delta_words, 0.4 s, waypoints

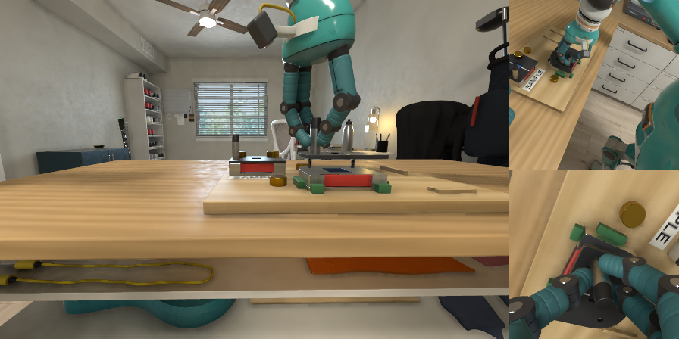R 84 -1 266, 13 98 14, -52 -5 85, 1, tips 0 -8 145, 12 12 147, -12 7 146. L -222 -235 165, 88 46 12, 27 -27 -93, 126, tips 0 75 145, 12 -74 147, -12 -74 147. Base. Camera 88, 0 17 99, 100 0 0

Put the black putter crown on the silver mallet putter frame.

R down 1 near 1 tipaway 1 cw 1 close 1t500511495i500488495m500494497 L right 0
